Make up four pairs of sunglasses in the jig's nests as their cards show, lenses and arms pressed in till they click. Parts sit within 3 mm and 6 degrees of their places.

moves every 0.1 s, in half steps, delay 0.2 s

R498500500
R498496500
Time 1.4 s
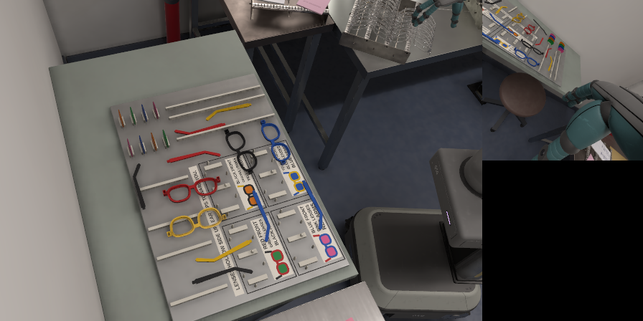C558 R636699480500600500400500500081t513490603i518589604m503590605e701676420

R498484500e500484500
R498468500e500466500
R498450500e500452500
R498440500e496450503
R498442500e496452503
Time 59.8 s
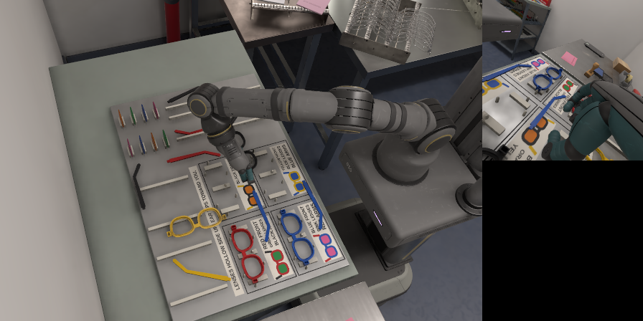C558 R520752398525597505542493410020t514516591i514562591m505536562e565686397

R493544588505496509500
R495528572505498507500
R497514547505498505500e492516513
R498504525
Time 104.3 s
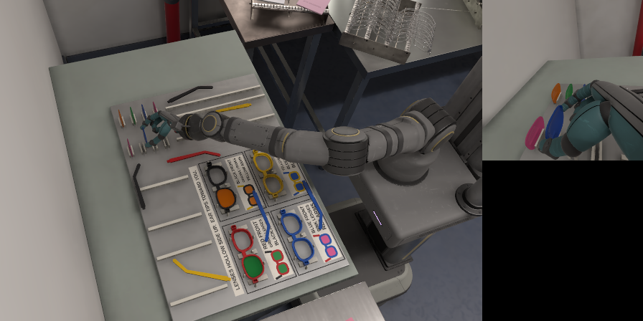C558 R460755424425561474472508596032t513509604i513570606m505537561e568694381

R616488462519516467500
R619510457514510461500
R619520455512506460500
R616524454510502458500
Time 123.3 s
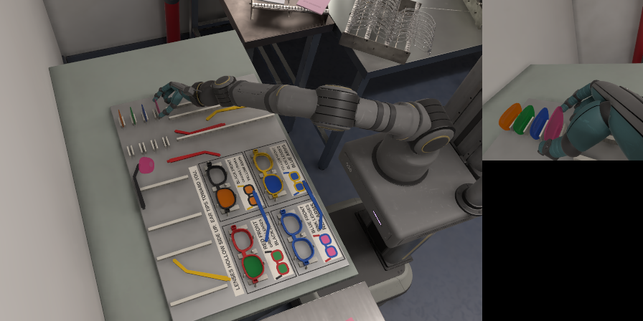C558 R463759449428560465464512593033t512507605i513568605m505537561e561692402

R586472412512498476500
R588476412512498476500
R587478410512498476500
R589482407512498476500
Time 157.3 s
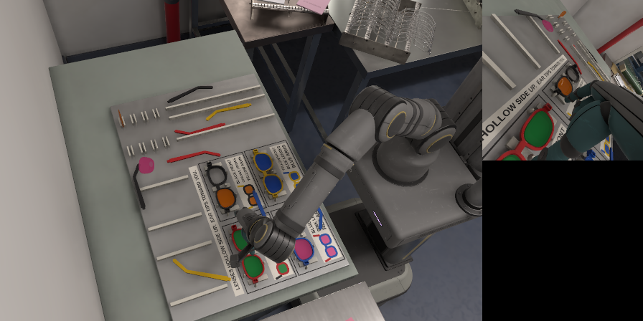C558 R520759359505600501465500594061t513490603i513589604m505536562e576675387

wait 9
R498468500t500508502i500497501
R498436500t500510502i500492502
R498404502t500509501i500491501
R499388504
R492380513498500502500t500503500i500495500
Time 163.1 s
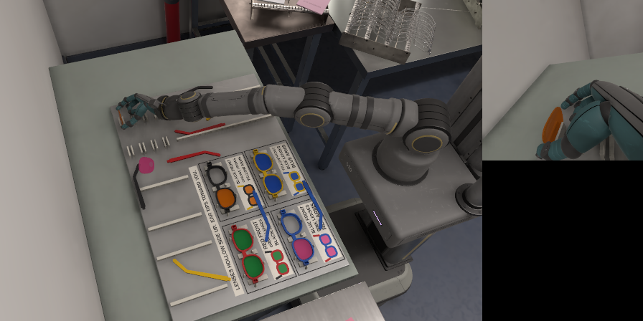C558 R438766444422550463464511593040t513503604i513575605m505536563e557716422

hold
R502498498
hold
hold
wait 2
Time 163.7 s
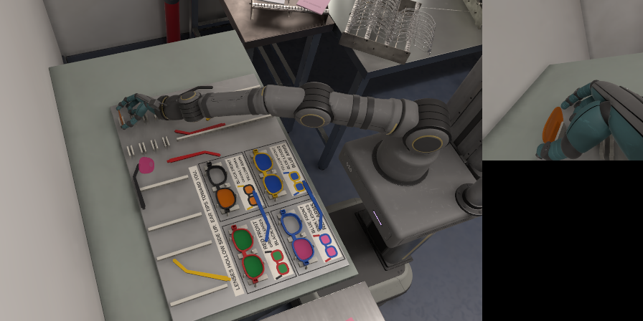C558 R438766444422550463464511593040t513503604i513575605m505536563e557715422

Rt500506500i500494500
hold
Rt500502500i500497500
Rt500502500i500498500m500500499
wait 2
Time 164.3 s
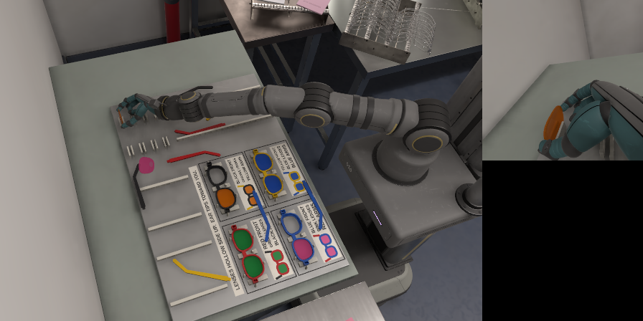C558 R438766444422550463464511593033t513507604i513570605m505536563e557715422

R502492500t500502500i500498500m500500499
R502480498
R513460490503500495500
R529444481506500489500
R556436467511500478500
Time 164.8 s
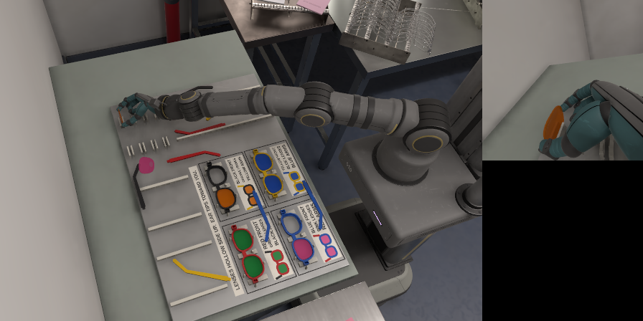C558 R438764444422550463464511593032t513508604i513569605m505536561e557711420

R580442453516498469500e538362468
R596454439519496463500e551368474
R603466432520496460500
R603476432520498458500
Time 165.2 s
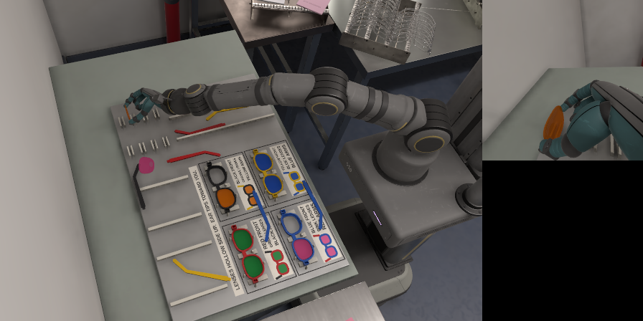C558 R446755439428560467465510593032t513508604i513569605m505536561e560693415

R603488432520498458500
R601498434522498458500
R601508434522496458500
R599516434520498458500
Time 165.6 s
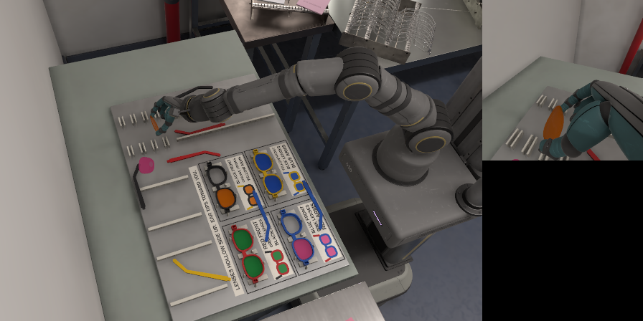C558 R468751426447581476466506594032t513508604i513569605m505536561e572672410

R599526434520498458500
R599536434520498458500
R597542436520498458500
R587540444519498463500
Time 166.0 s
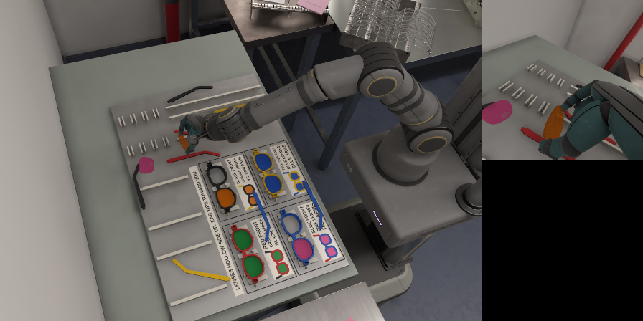C558 R484753416467593485466503594032t513508604i513569605m505536561e577668407

R568532453514498470500
R546520469509498480500
R524508484504500489500
R507502495
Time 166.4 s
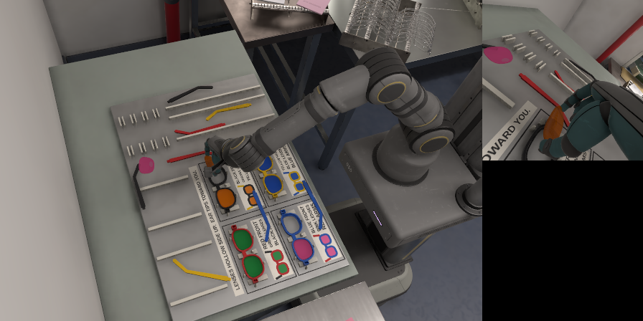C558 R501760406488599496465500594032t513508604i513569605m505536561e578667403

hold
hold
hold
R498506500499500494500
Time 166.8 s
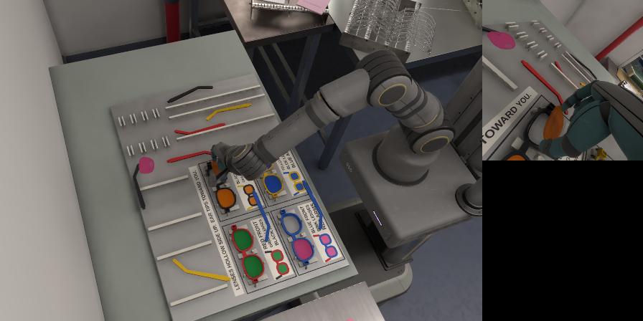C558 R504762404493600498465500594032t513508604i513569605m505536561e578668402

R496510499498500490500
R496516499498500490500
R496514501
R500512502
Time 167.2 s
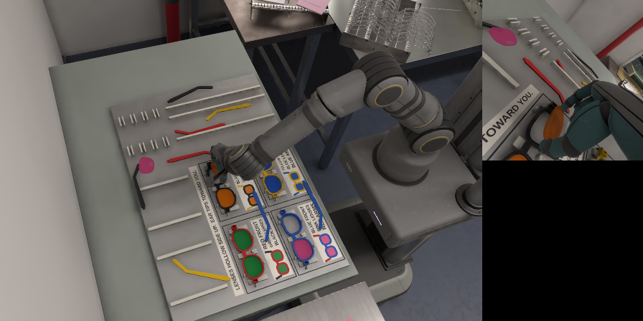C558 R503763403497600497465501594032t513508604i513569605m505536561e577669402

R503508504
R502506502
hold
hold
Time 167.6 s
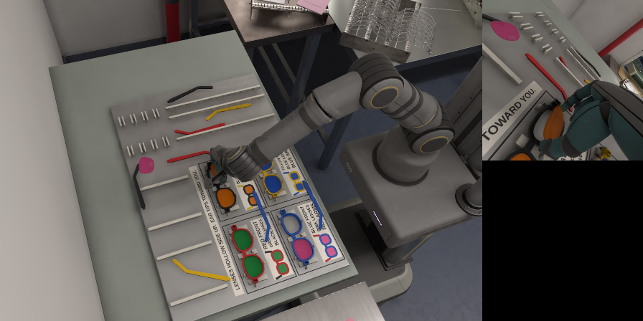C558 R504765404498600497465502594032t513508604i513569605m505536561e575670402

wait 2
Rt500501500
Ri500499500
Rt500499500i500501500
Rt500498500i500502500
Rt500498500i500502500
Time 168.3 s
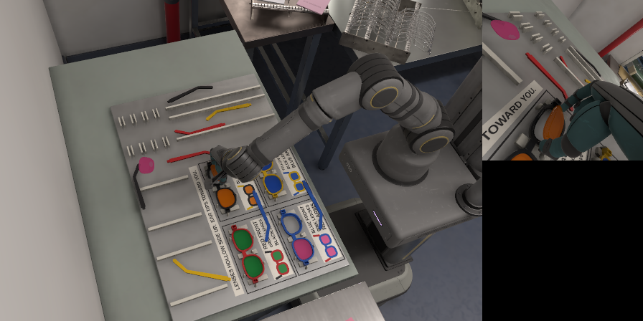C558 R504765404498600497465502594032t513508604i513569605m505536561e575670402

Rt500497500i500503500
Rt500496500i500505500m500500501
Rt500497500i500504500
hold
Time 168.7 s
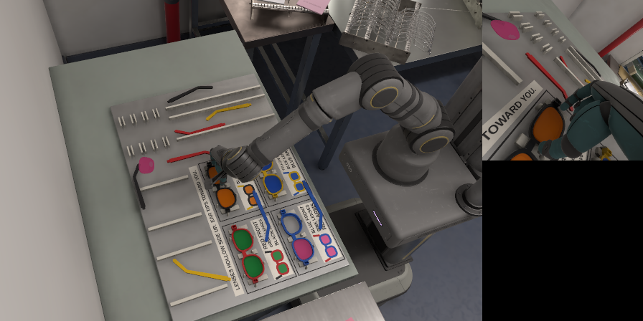C558 R504765404498600497465502594036t513506604i513572605m505536561e575670402

hold
R500496500
R502484498500498500500
R503472493500492500500
R507470479502478500500
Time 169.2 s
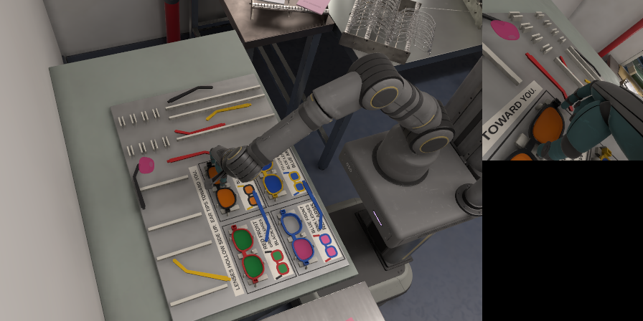C558 R504765404498600497465502594040t512504604i513575605m505536562e575670402

R511476464502460500500
R514486449502448500500
R515496443500442500500
R515502441500440500500e529480491
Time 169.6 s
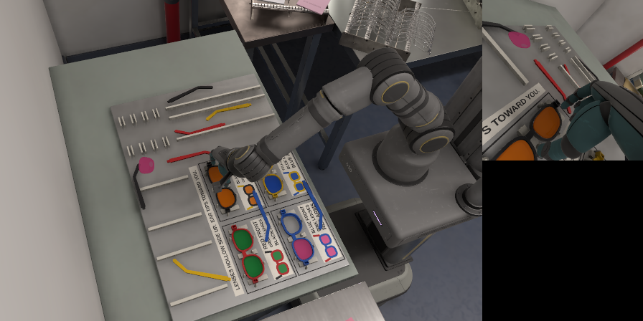C558 R505760399499600498450501587040t512504604i513575605m505536562e579667402

R515504441500438500500
R515504441500438500500
R515504443500438500500
R515504443500438500500
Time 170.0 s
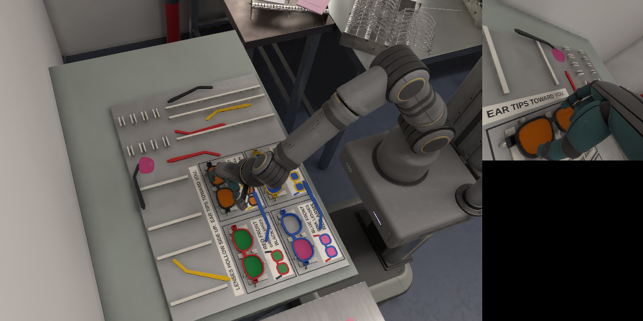C558 R508761387499600498418501557040t512504604i513575605m505536562e585662401

R517504443502438500500
R517502441500438502500
R515504441500438500500
R515504443500440500500
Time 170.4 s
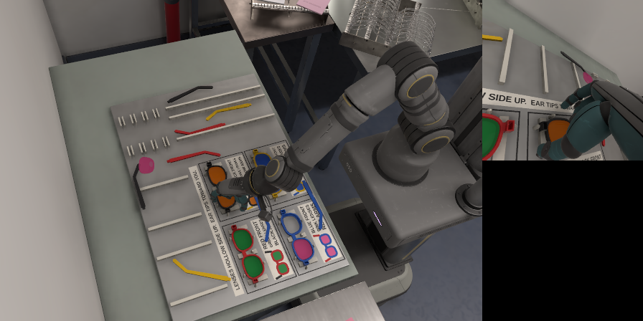C558 R511761377500600499403500526040t512504604i513575605m505536562e587661401

R515504443500440500500
R515504443500440500500
R514502445500442500500
R511502454500450500500
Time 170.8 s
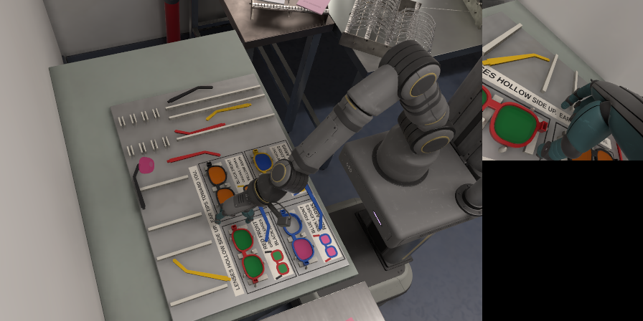C558 R514762366500600499401500487040t512504604i513575605m505536562e588660402

R509502464500462500500
R505500479500476500500
hold
hold
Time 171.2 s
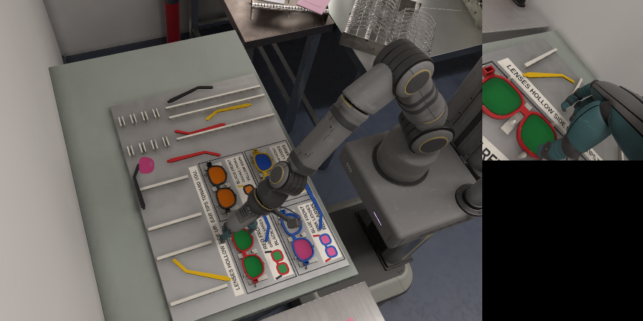C558 R516763358500600500409500459040t512504604i513575605m505536562e586661403

R500500500
hold
hold
R498506502
R498514500
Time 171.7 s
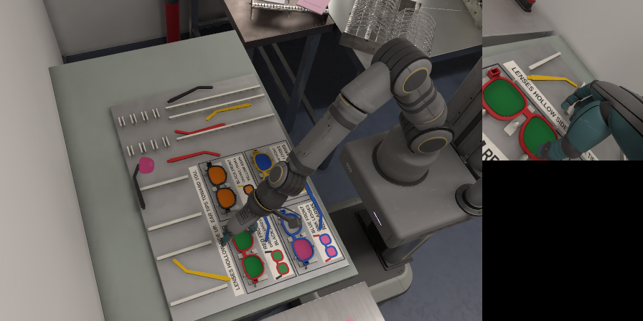C558 R516763357500600500410500456040t512504604i513575605m505536562e585662404

R498518500
R498518498
R498512500
R500506500
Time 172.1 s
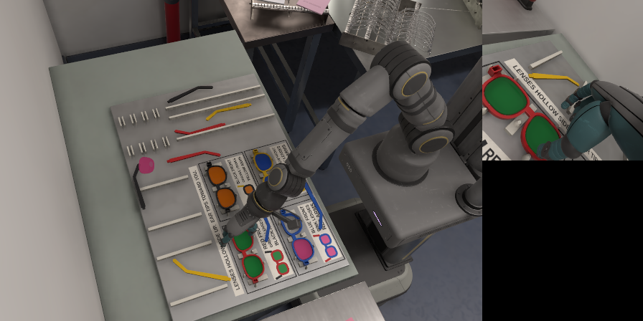C558 R516765357500600500410500456040t512504604i513575605m505536562e584663401

hold
hold
R498500500
hold
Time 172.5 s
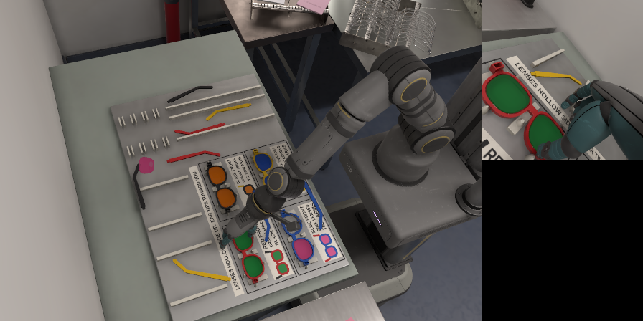C558 R516766357500600500410500456040t512504604i513575605m505536562e584663400

hold
R498500500
hold
R496498501
R498492500
R498484500
R500480500
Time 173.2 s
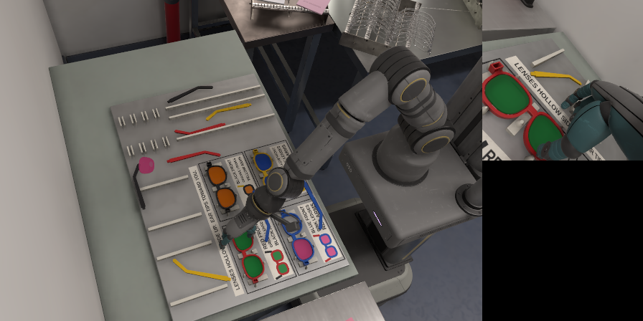C558 R516766357500600500410500456040t512503604i513575605m505536562e584663401

R498478502
hold
R500492500
R500498500
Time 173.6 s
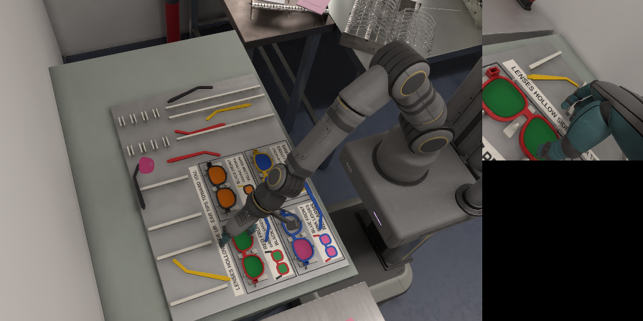C558 R516763357500600500410500456040t512503604i513575605m505536562e584662404

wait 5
Rt500497501i499504501
Rt500492500i500509500
Rt500488499i500511499
Rt500490498i500509498
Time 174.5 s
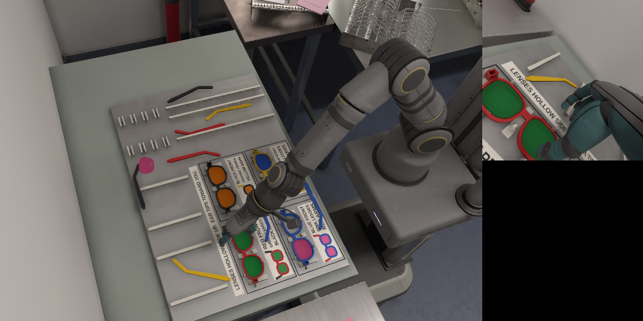C558 R516762357500600500410500456042t512503605i513577605m505536562e584662405

Ri500505499
hold
hold
hold
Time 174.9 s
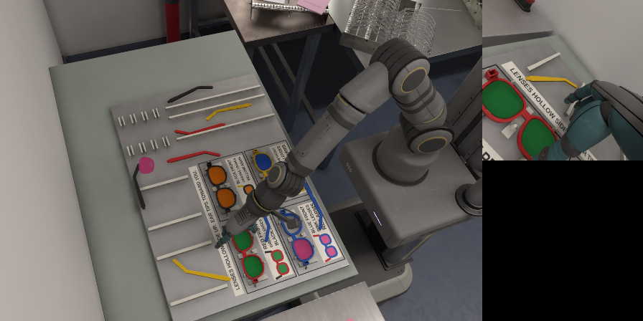C558 R516762357500600500410500456059t512491603i513589604m505536562e584662405

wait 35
R472498512499504504500t500506501i500497501
R441496525495508509500t501510498i500492499
R412494536492510511500t501515493i500488494e478518487
R397494542490510514500t500514487i500488488e475522469
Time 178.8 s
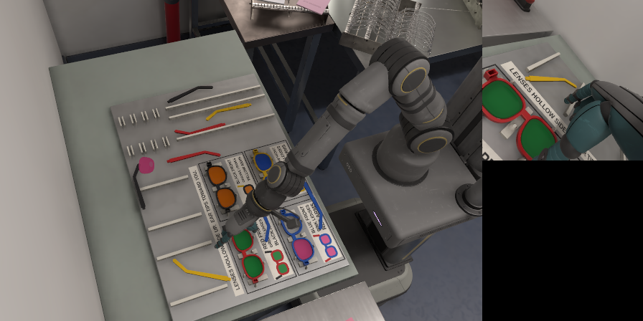C558 R515762357499600500410499457058t512491603i513587604m505536562e584662405

R390492545488508516500t500511490i500490488e470530466
R388490546488506516500t500511493i501490492e463536481
R386488546486504512500t501510497i501490497e454546503
R384488548485502508500t501511499i501490499
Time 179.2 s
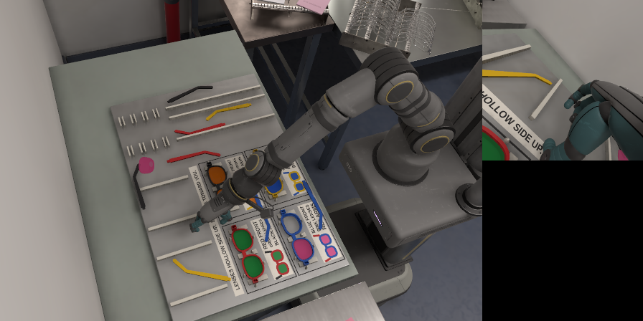C558 R495762365490599493408488463030t513510592i513569593m505536562e578668400

R382490549486498502500t501506500i501496500
R384492548488496498500t500500499i500499499
R389496552491496491500t499494500i500498500
R399502554494498489500t500499500i500495500
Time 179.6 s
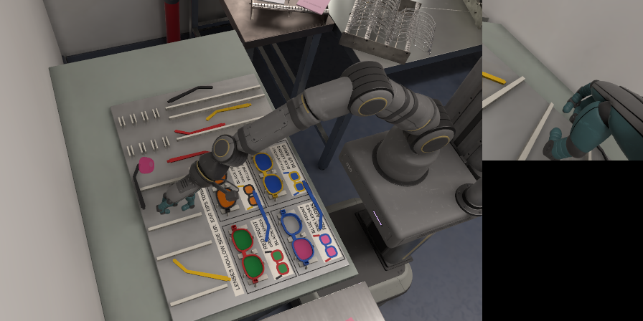C558 R476760373486598486408482465015t514520591i514559591m505536562e571676400

R425510550500502488500t500503501
R452514544504504489500t501504500
R478510528505504493500t501504500
R492504511t501504499
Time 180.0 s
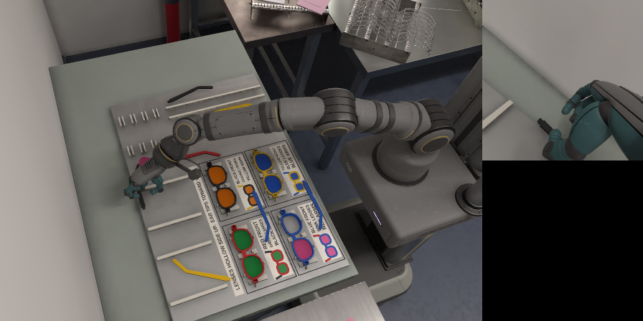C558 R458760382493598482407487464015t514519591i514556591m505536562e560697401

Rt500502499i501497499
Rt499500500i500499500
Rt499500500i500498500
R500502500t500501501i499501501
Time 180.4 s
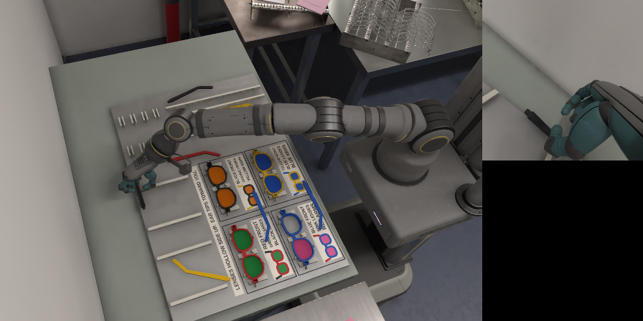C558 R455762385496599484407491466010t514523590i515554591m505536562e558704403

R500518498500500502500i500501500
R500536498501500504500i500501500
R499542496
R500536498
R500526498
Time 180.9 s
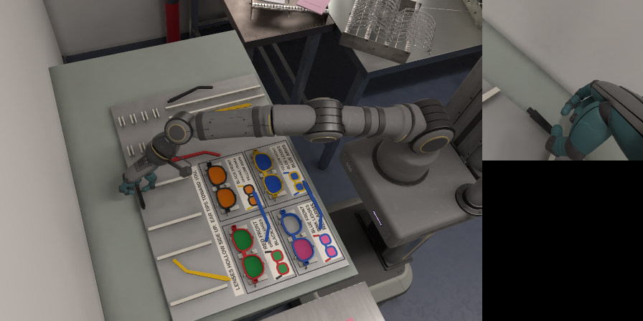C558 R455765385495599484407490466009t514524591i515555591m505536562e558705403

R500516500
R500508500
hold
R500500500
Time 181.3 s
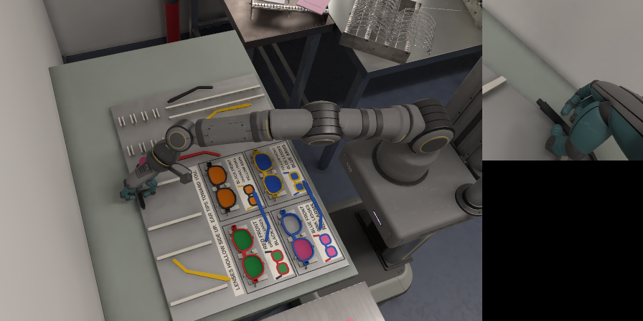C558 R455770385494599485407489466009t514524591i515555591m505536562e557708403

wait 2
Rt500505499i500495500
hold
Ri500495500
Ri500495500
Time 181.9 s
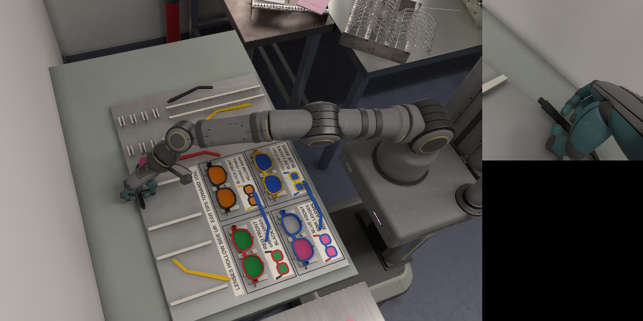C558 R455771385494599485407489466006t514526591i515553592m505536562e557708403

Ri500495500
Rt500497500i500499500
Rt501499499i501498498
Rt501501499m500500498
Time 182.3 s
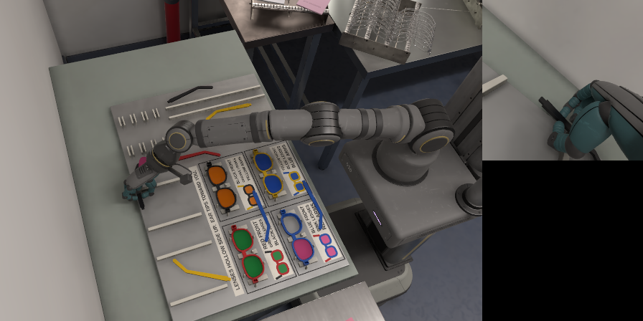C558 R455771385494599485407489466001t514529590i515548592m505536562e557708403

R498496500t501503499i501496498m500500497
R495488497i500497499
R493480493m500500497
R491472491
